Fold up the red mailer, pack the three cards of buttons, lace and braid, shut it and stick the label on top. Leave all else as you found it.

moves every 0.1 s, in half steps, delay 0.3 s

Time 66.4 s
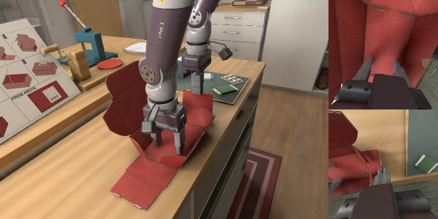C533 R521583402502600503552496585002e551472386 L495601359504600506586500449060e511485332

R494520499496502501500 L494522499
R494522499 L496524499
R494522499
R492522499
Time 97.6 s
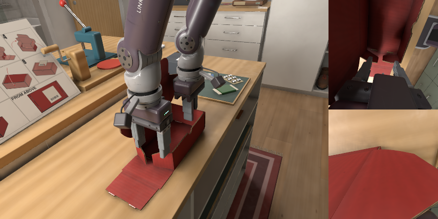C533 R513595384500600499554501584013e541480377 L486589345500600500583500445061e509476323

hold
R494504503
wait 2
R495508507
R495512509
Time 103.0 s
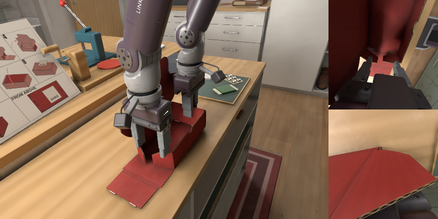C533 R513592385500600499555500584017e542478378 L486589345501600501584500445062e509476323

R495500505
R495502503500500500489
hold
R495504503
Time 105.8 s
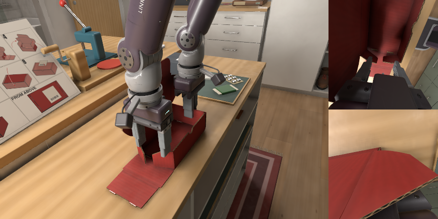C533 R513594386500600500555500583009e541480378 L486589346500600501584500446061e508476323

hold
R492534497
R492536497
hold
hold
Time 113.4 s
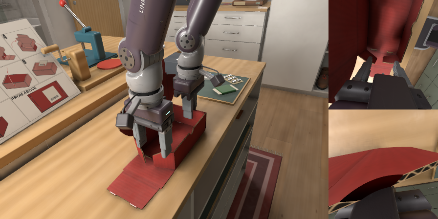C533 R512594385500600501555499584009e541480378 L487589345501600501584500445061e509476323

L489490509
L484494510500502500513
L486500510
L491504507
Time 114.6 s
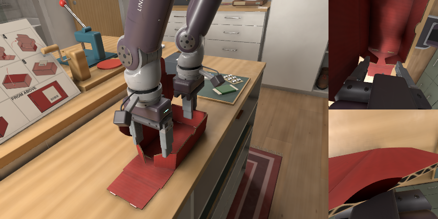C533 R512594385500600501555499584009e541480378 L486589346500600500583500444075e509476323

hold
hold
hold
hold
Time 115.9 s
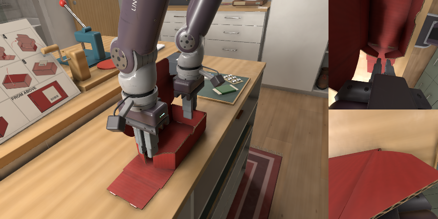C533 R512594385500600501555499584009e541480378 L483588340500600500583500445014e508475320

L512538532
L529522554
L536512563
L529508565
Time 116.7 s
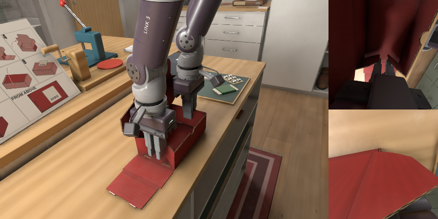C533 R512594385500600501555499583009e541480378 L489598351500600500583500445014e509484329

hold
hold
hold
hold
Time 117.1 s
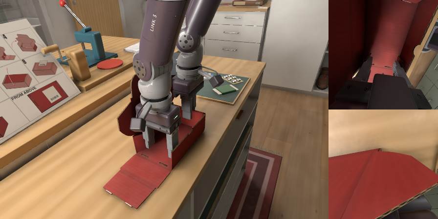C533 R512594385499600500556500583009e541480378 L490598353500600500583500444061e510484330

hold
L494504503500500500490
L494500503500500500490
L498490502498500500490
L500478500
L504464499
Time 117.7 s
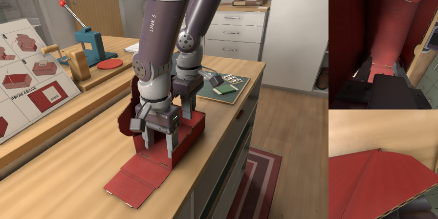C533 R512594385499600500556500583009e541480378 L490598353500600500583500445061e510483330

L503458494500502498490
L491462479500502498464
R502536500498498498535 L474474456500496498500
R502526500 L453484433503472496500
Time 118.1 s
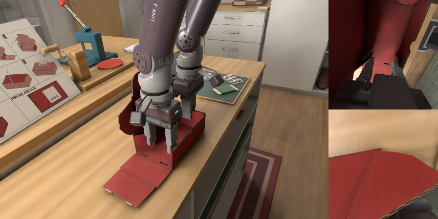C533 R512594385499600500556501583009e541480378 L491592352500600500583500445051e512479328

R502516500500498498540 L439494419507444491510
R494500501500500502521 L435506416508416489500
L438518423504400488513
R495506491500500500500 L449526445499398490500
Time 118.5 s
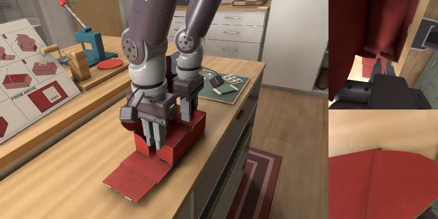C533 R513596385500600499555500583043e540481378 L487585342501600502587500451015e510472320

R488512484 L462534469497402492514
R486516482 L473540488495406493500
R486518484 L484544502493410495509
R489522490 L490550511492422497500
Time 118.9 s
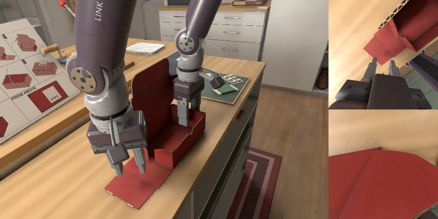C533 R512596383500600500555500583064e540481377 L474588326506599509597492524049e499475307

R494526497 L496554514494436499500
R496520501 L496540512496462499500
R495510503 L497520508
hold
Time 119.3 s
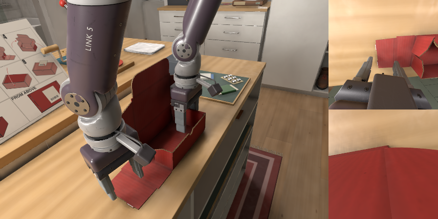C533 R510598380500600500555500583064e539483375 L472596325505600507569492572060e496481309

hold
L495504503
hold
R495508503 L495506505
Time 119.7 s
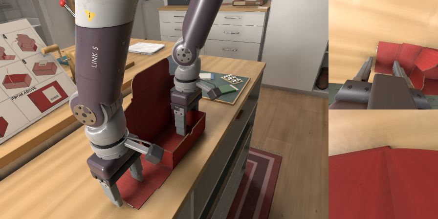C533 R510600380500600500555500583064e538485375 L472601326504600506555493583060e495485310

R495512503500502498500 L493510505
R494516501 L493514507
R494518501 L495514507
R495516503 L497512506
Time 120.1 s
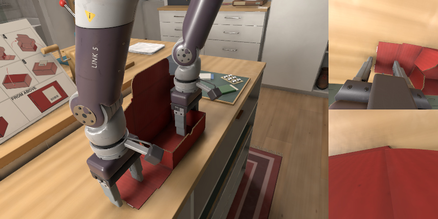C533 R510601380500600500556500583064e538485375 L472601326504600506556493583060e495485310

R497518504 L497512504
R497522504 L495512505
R497524504
hold
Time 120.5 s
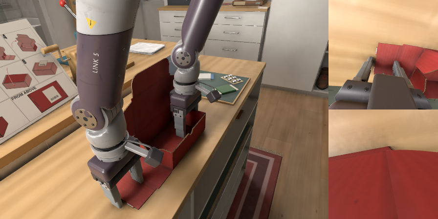C533 R510602380500600499556501583064e537487375 L472603326504600506556493583060e494487311

hold
L497510508
R497522504505502497500 L499508510
L502508516
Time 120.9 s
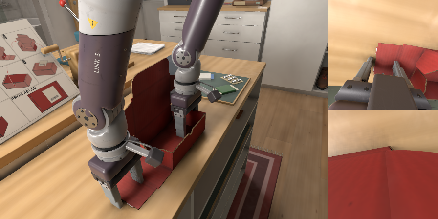C533 R510602380499600498556502583063e537487376 L471603326503600505556494583060e494487311

L507508521
L505508519
hold
hold
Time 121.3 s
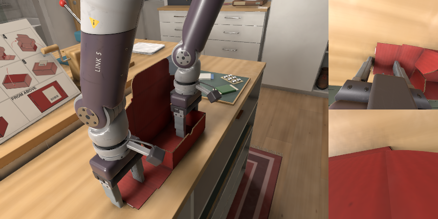C533 R509602380499600498556502583063e537487376 L472603327503600505556495583061e495487312

L497500510
L499492510
L500480514
L504472517
L509470525
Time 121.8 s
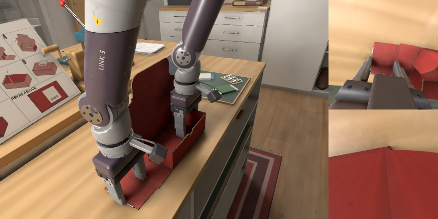C533 R509602380499600498556502583063e537487376 L473603328503600505556494583062e495487313

L514472532
L519480541
L522492545503500496489
L520504543
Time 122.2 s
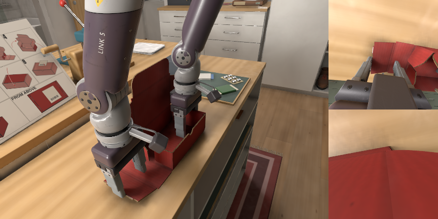C533 R509602380499600498556502583062e537487376 L474596329503600505556494583063e498482313

L517516537507502495500
L511524526
L505528519
hold
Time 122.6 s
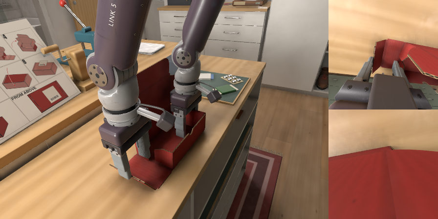C533 R509602380499600499556502583063e537487376 L477590335501600502555497583056e502477316

hold
L499512510
L494500501507502493505
L480504483
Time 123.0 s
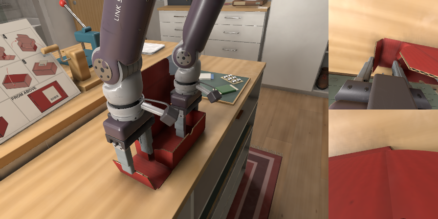C533 R509602380499600498556502583063e537487376 L478589336501600502555497583055e503477317

L467514463
L464532457504500499500
L467546463
L478554481
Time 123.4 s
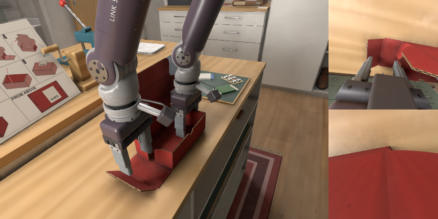C533 R510602380499600497556503583064e537487376 L477589335504600504556495583060e502476315

L492554499
L497536508
L497518508
L493508505
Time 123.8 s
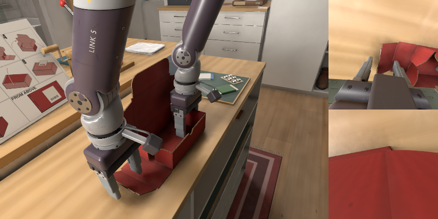C533 R509602380499600498556502583063e537487376 L472597326505600506556492583060e496483310

hold
hold
hold
hold
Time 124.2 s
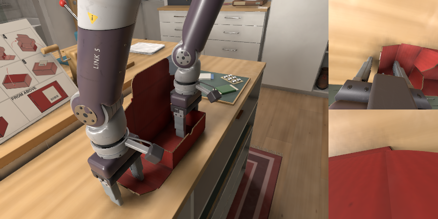C533 R509602380499600498556502583063e537487376 L472601327504600506556493583060e495486311

hold
hold
L493506505
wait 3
L502494516
L508486529
L510480532
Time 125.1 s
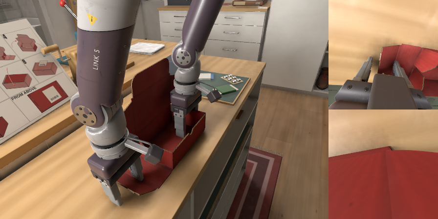C533 R509602380499600498556502583063e537487376 L472601327504600506556493583060e495486311

L511480526
L511482526
L512486528500502498494
L510490528
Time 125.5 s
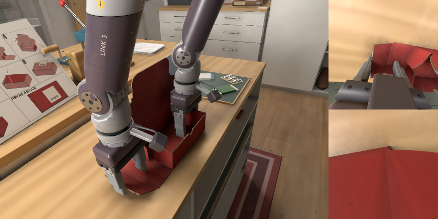C533 R509602380499600498556502583063e537487376 L474597331504600506556493583060e497483313

L507492521500500500481
L494496503
L482502487500500500480
L483504490498500500500
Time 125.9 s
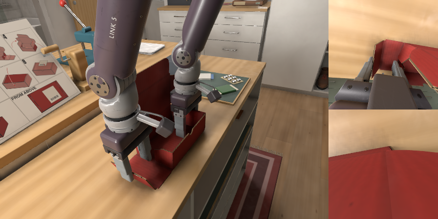C533 R509602380499600498556502583063e537487376 L477593336504600506556493582041e500480315

L490506501495500503500
L495506507495500503500
hold
hold
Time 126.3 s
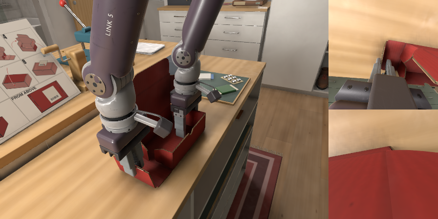C533 R509602380499600498556502583063e537487376 L476593334503600505556494583016e500479314

L495504503500500498484
hold
hold
hold
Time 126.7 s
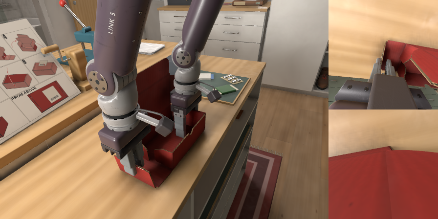C533 R509602380499600498556502583063e537487376 L476593334502600503556496583012e501479315

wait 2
L497494506
L499480508498502500500
L502468514496502501500
L507460521494500503500
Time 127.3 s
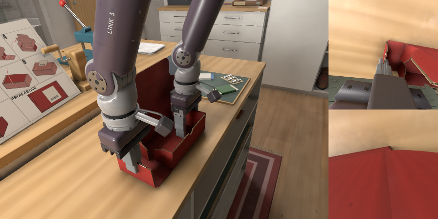C533 R509602380499600498556502583063e537487376 L476593334502600503556496583002e501479315

L514460530494500503500
L519462537494502503500
L523470541494502503500
L522478543493502505500
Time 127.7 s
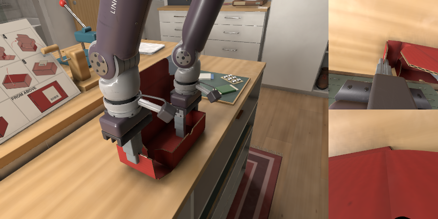C533 R509602380499600498556502583064e537487376 L478585337499600500556501583002e507472317

L521486541494502503500
L515494534496502501500
L507498523
L501500510500502498520
